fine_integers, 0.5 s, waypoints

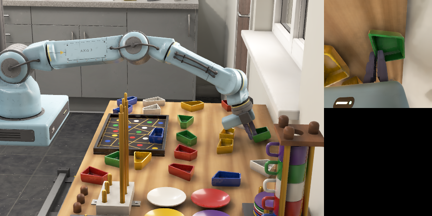R 851 -78 26, 42 -3 -91, 91 -5 42, 4. Base. Camera 633 -1724 678, -5 94 -33, 100 5 1
85138,-7785,2562,20303,19164,4187,399,0,0,0

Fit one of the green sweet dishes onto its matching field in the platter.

84997,-7715,7073,20184,19304,4225,0,-1,-1,0
